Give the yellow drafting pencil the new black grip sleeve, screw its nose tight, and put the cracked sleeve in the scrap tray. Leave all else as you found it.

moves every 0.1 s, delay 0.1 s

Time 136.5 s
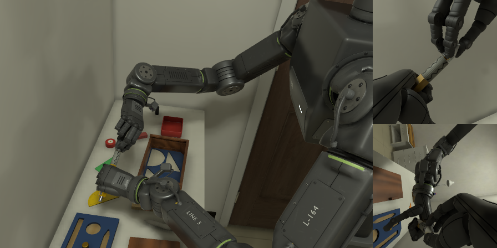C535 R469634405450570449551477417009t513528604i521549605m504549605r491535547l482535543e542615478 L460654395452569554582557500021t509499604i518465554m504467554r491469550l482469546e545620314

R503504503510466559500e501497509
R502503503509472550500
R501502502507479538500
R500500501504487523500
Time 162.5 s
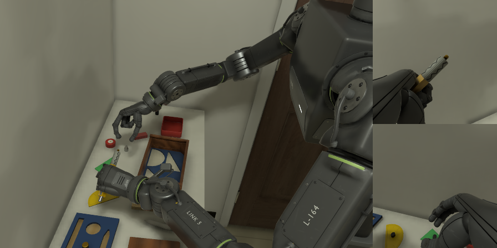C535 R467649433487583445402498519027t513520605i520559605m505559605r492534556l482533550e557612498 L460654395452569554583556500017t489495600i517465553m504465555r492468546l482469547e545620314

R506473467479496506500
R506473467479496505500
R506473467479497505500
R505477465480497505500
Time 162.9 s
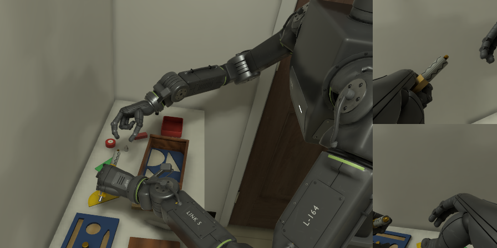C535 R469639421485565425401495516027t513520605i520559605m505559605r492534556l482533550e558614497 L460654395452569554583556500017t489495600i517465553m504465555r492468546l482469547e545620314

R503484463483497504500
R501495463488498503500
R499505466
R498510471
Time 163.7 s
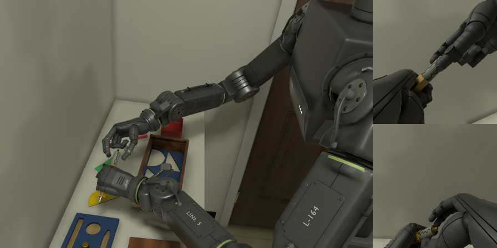C535 R467637400484548414401492514027t513520605i520559605m505559605r492534556l482533550e556622482 L460654395452569554583556500017t489494600i517465553m504465555r492468546l482469547e545620314

hold
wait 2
Rt500506500i500495500m500495500
R501499501499500500500i500490500
Rt500506500m500495500
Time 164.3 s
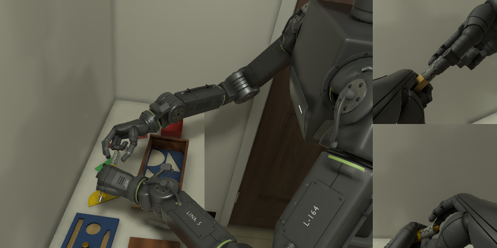C535 R467638399484548414401492514026t513520605i520559605m505558605r492534556l482533550e556623481 L460654395452569554583556500017t489495600i517465553m504465555r492468546l482469547e545620314

Rt500505500i500495500m500494500
Rt500501500i499500500m500499500
Rt501507498i500498499m500497499r500500499
Rt501512496i499495498m500496497r500500497l501500498
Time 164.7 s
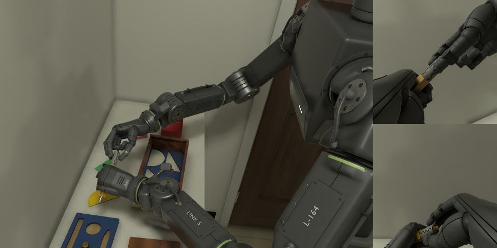C535 R467638399484547413401492514012t513526605i520551605m505552606r492534556l482533550e556623481 L460654395452569554583556500017t489494600i517465553m504465555r492468546l482469547e545620314

R502499501t501507498i500496499m500497499
R502496506t500506498m500497499
R503493513t500508498i499496499r500500498l500500498
R504487522t501510497i499495498m499496498r500500498
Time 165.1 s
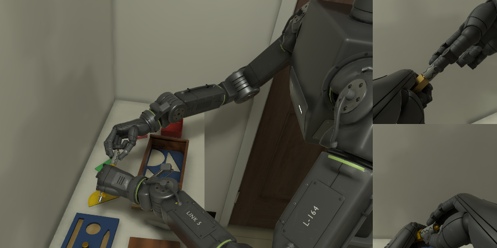C535 R468637400484547413401492514010t513529604i520550605m506551605r492534553l483533548e556623482 L460654395453569554583556500018t489495600i517465553m504465555r492468546l482469547e545620314

R506484531r500500498l500500498
R508486539502502499500t501512496i499493498m499494498r500500498l501500498e508484535
R511491545505504497500t501513495i499493498m500493497r500500498
R514502548509507494500t501515494i499492497m500492497r500500498l500501498
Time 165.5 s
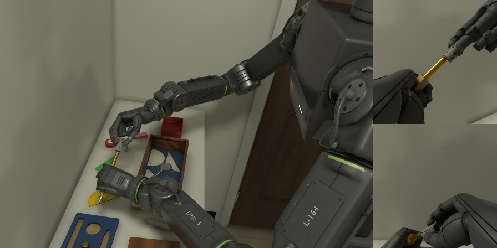C535 R469633410483548414401493515008t513529604i520549605m505551604r492534551l482533546e559619491 L460654395452569554583556500017t489495600i517465553m504465555r492468546l482469547e545620314

R517511548513509492500r500500498
R518517548515511491500t501514495i498492497r500501498
R518518549516512491500l500501499
R518519549516512491500
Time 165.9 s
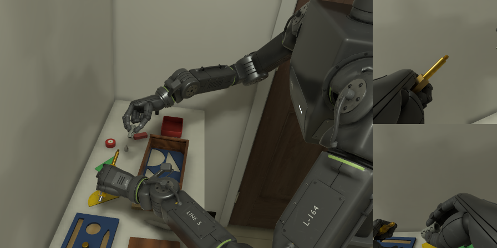C535 R475636427480561423403499524007t512530603i520548604m505551605r492534549l482534544e567615500 L460654395452569554583557500017t489495600i517465553m504465555r492468546l482469547e545620314

R518520549516512490500
R518520549516512490500t502514495r500501499l500501499e516487517
R518520549517512490500e514486517
R518520549517513490500e512487515
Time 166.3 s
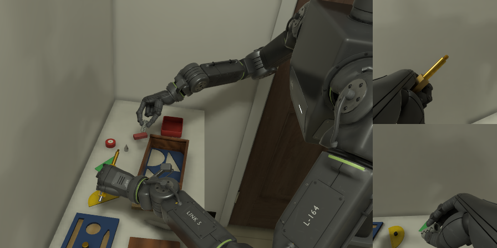C535 R482643445478576439408505539007t512530604i520548605m505551605r492535548l482535543e575611507 L460654395452569554583557500017t489494600i517465553m504465555r492468546l482469547e545620314

R518520549516513490500
R517520549516512490500
R517521548516512490500
R517521548517512490500
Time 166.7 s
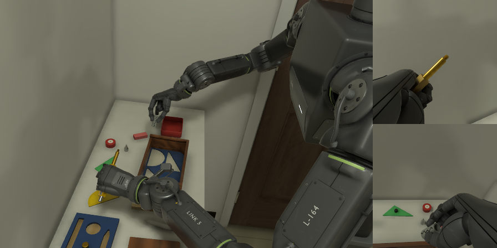C535 R489651463481589458416507553007t512530604i520548605m505551605r492535547l482535543e580607512 L460654395452569554583556500017t489495600i517465553m504465555r492468546l482469547e545620314

R517521549517513490500
R517521549517512490500
R517521548516512490500
R516520545515512491500e501496503
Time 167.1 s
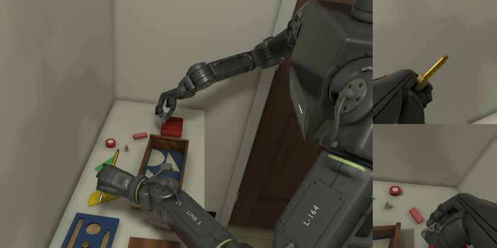C535 R495659481488597478426506567007t512530604i520548605m505551605r492535547l482535543e583604514 L460654395452569554583556500017t489495600i517465553m504465555r492468546l482469547e545620314

R515518541514511492500
R512514533512508493500
R509510523509506495500
R505505513
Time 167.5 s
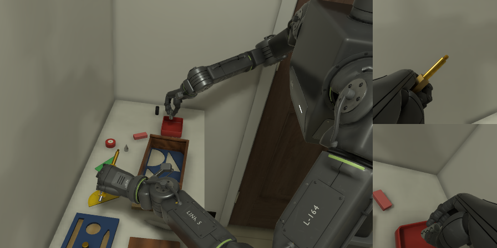C535 R501665496497600495435501576007t512530604i520548605m505551605r492535547l482535543e583603515 L460654396452569554583556500017t489495600i517465553m504465555r492468546l482469547e545620314

Rt502509497i499495498m500494497r499501499
hold
hold
Rm500495498
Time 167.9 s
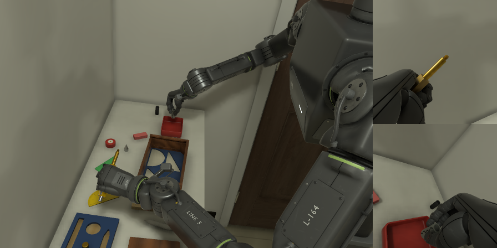C535 R502667500499600500438500578007t513529604i520549605m505550604r491536547l482536543e583603515 L460654396452569554583556500017t489495600i517465553m504465555r492468546l482469547e545620314

hold
hold
hold
R501499498
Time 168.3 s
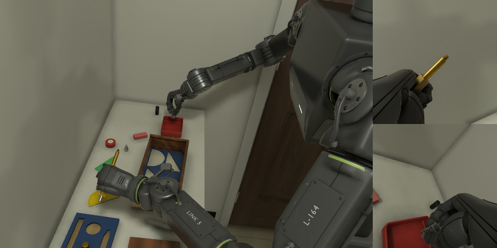C535 R502667500499600500438500578008t513529604i520549605m505550604r491536546l482536543e583603515 L460654396452569554583556500017t489495600i517465553m504465555r492468546l482469547e545620314

hold
hold
hold
hold
R501507499500500499500
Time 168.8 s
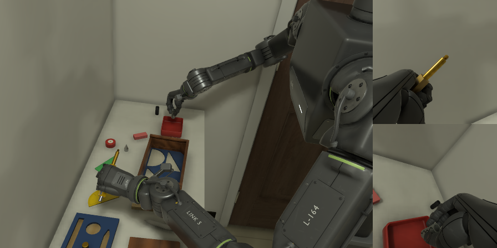C535 R502667499499600500437500578008t513529604i520549605m505550604r491536546l482536543e583603515 L460654396452569554583556500017t489495600i517465553m504465555r492468546l482469547e545620314

R501515499
R501524498
R501528497
R501525498
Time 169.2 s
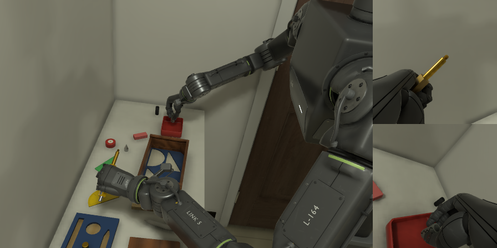C535 R502673499500600500438501578008t513529604i520549605m505551604r491536546l482536543e583605513 L460654396452569554583556500017t489495600i517465553m504465555r492468546l482469547e545620314

R501519498t500510497i498494498
R501510499t500511497i498493498m500494498
hold
Rt501512496i499494498
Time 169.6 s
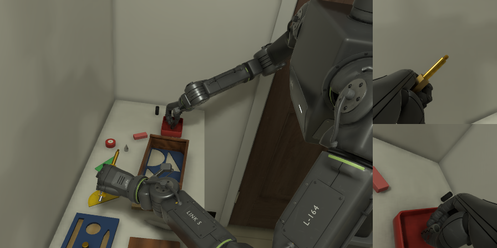C535 R502679499500600500438501578008t512529604i519548605m505551605r491536546l482536543e583609510 L460654396452569554583556500018t489495600i517465553m504465555r492468546l482469547e545620314

hold
hold
Rt501509497i499495498m500495498
Rt500503499i500498499m500498499
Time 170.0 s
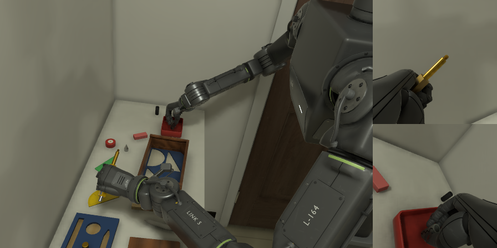C535 R502679499500600500437500578007t512529604i519548605m505551605r491536546l482536543e583609510 L460654396452569554583556500017t489494600i517465553m504465555r492468546l482469547e545620314

Rt500499500i500501500m500501500
Rt500499500
Rt500498500i500502500m500502500
Rt500498500i500502500m500503500
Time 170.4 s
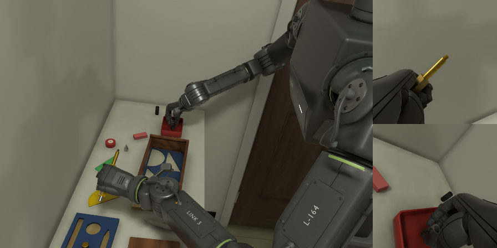C535 R502679499500600500437500578011t512527604i520550605m505552605r491536546l482536543e583609510 L460654396452569554583556500018t489495600i517465553m504465555r492468546l482469547e545620314

Rt500494500i500507500m500506500r500499501l500499501
Rt501494500i500508500r500497503l501498502
Rr500499504l501497504
Rr500499503l501499505
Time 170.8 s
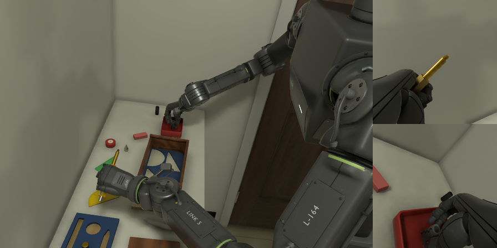C535 R502679499500600500437500578023t512522604i520556605m505557605r491534548l482534544e583609510 L460654396452569554583556500017t489495600i517465553m504465555r492468546l482469547e545620314

Rt500499500r500500505l500499503
Rl500500502
R501498500r500500504l500500501
R501490500r500500502l500500501
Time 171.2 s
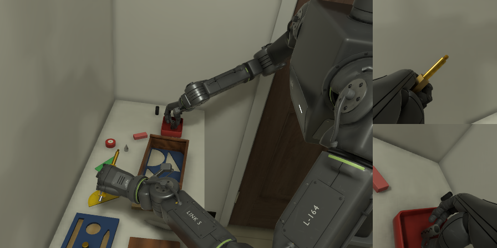C535 R502679499500600500437500578025t513520604i520558605m505558605r491534553l482533548e583609510 L460654396452569554583556500017t489495600i517465553m504465555r492468546l482469547e545620314

R500481501l500500501
R495470507501498500500r500500501l500500501
R489466515500495500500l501500501e495478516
R479476529500491500500l501500501e491477516
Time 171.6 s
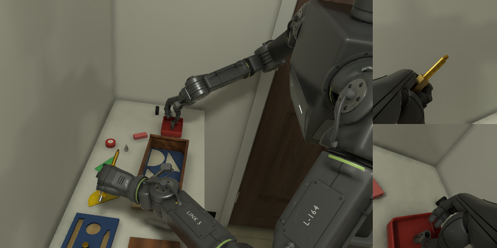C535 R501672500500600500436500577025t513520604i520558605m505558605r491534555l482533549e583607512 L460654395452569554582557500017t489495600i517465553m504465555r492468546l482469547e545620314

R471490541500487500500
R468499546500486500500
R469502544500486501500
R476502535500489501500
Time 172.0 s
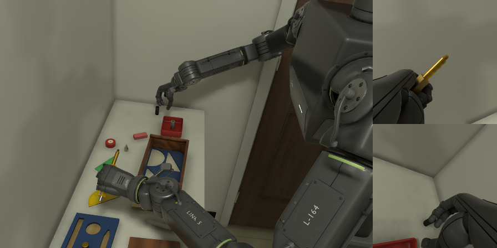C535 R492669514501600500426501567025t513520604i520558605m505558605r491534556l482533550e579600517 L460654396452569554583556500017t489495600i517465553m504465555r492468546l482469547e545620314

R483501525500492501500
R491500514
hold
hold
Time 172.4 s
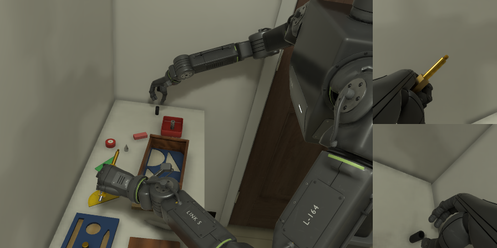C535 R486669523500600499420501560025t513520604i520558605m505558605r491534556l482533550e576598517 L460654396452569554583556500017t489495600i517465553m504465555r492468546l482469547e545620314

hold
R501506499501500500500
R501513498
R501520498
R501522498
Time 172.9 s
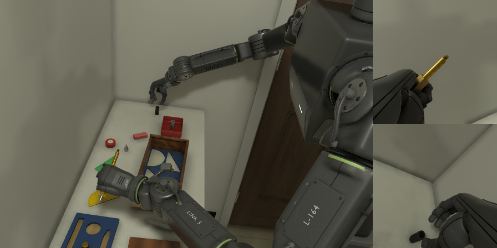C535 R486671523500600500420500560025t513520604i520558605m505558605r491534556l482533550e575599516 L460654396452569554583556500017t489495600i517465553m504465555r492468546l482469547e545620314

R501521499
R501518498
R501511498
hold
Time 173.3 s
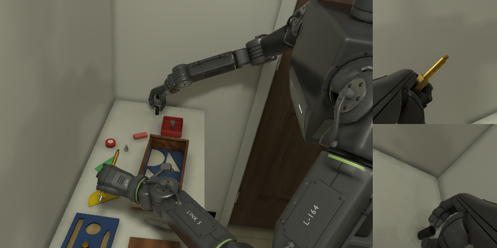C535 R486679523500600500420500560025t513520604i520558605m505558605r491534556l482533550e574604513 L460654396452569554583556500017t489495600i517465553m504465555r492468546l482469547e545620314

hold
hold
Rt500502500i500499500m500498500
Rt500505500i500493500m500495500
Ri500491500
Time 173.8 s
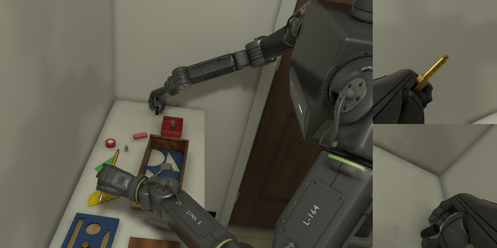C535 R486680523500600500420500560024t513521604i520558605m505557605r491534556l482533550e573604512 L460654396452569554583556500017t489495600i517465553m504465555r492468546l482469547e545620314

Rt500504500i500496500m500495500
Rt500504500i500496500m500495500
Rt500504500
Rt500502500i500499500m501500500
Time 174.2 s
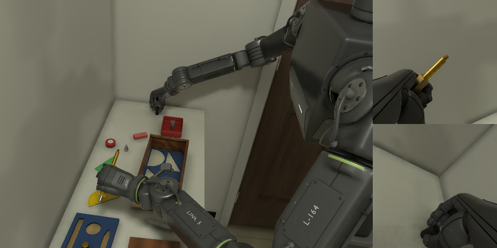C535 R486680523500600500420500560012t513526604i520551605m505551605r491534556l482533550e573604512 L460654396452569554583556500017t489495600i517465553m504465555r492468546l482469547e545620314

Rt500506498i500498499m500497498r500500499
Rt501512496i499495498m500494497r500500497l500500498
Rt501514495i499494498m499492497
R501498500t501512496l501500498
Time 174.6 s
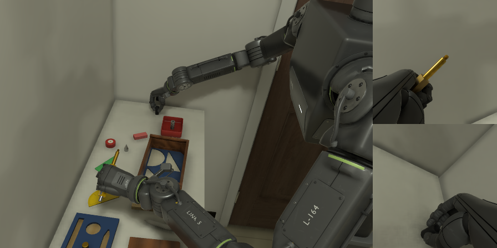C535 R486680523500600500420500560008t513529604i520549604m505551605r491534554l482533549e573604512 L460654396452569554583556500017t489495600i517465553m504465555r492468546l482469547e545620314

R501490500t501512496m500491497r500500498l501501498
R501480498t500513496i499495498m500491496r500500498
R501466493498499501500r500500498l500500498
R500458485496498502500t500514495i499494498r500500498l500500498
